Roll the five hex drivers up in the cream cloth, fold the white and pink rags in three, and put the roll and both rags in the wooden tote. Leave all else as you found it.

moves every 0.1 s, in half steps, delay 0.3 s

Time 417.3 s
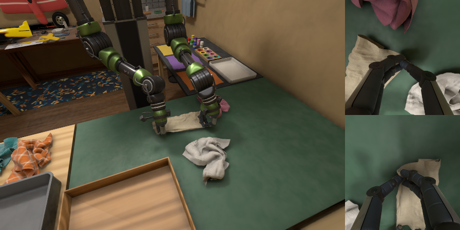C544 R481643366497600508468491594000t500493645i512504647m488504647e411564430 L536643375497600508567508426000t500503645i512495647m488495647e500566464

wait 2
Rt500524485i500480489m500482490 L499498504t500477485i500519489m500520489
Rt500510493i500493495m500494495 Lt500492493i500506495m500507495
Rt500494499i500508499m500509499 Lt500509499i500492499m500493499
Rt500488501i500514500m500514501 Lt500516501i500487500m500487500
R497500501t500486501i500515500m500515501 Lt500517502i500485501m500486500
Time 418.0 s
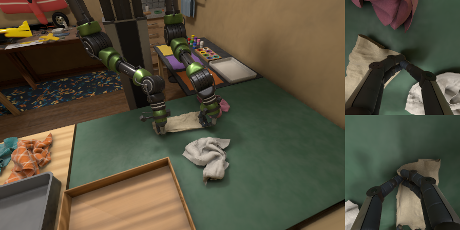C544 R481643366497600508468491594000t500493645i512504647m488504646e411564430 L536643376497600508567508426000t500503645i512495647m488495647e500566464

Rt500491501i500510501m500509501 Lt500511501i500490501m500491500
Ri500504500m500503500 Lt500503500i500496500m500497500
hold
Ri500499500 Li500501500
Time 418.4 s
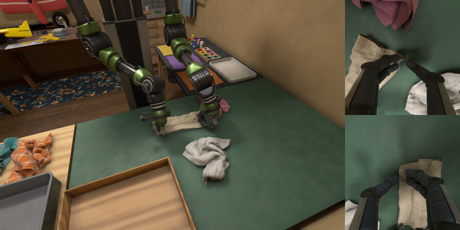C544 R481643366497600508468491594018t500482645i512517646m488517646e411564430 L536643376497600508567508426018t500518646i512483646m488483646e500566464

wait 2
R501498498 L499496497
R500496494498500499500 L502496494498500499500
R501496490 L503494491
R503494486496500499500 L504490489496500499500
R503486486496500499500 L507484487494500498500
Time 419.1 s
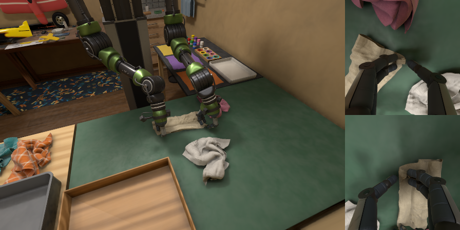C544 R481643366497600508468491594021t500480645i512518646m488518646e411564430 L536643376497600508567508426020t500519645i512482646m488482646e500566464

R505478487494500498500 L510474489494500498500
R503468491492500497500 L514464490492500497500
R505460493491500497500 L515456493491500497500
R503462497491500497500 L514458496491500497500
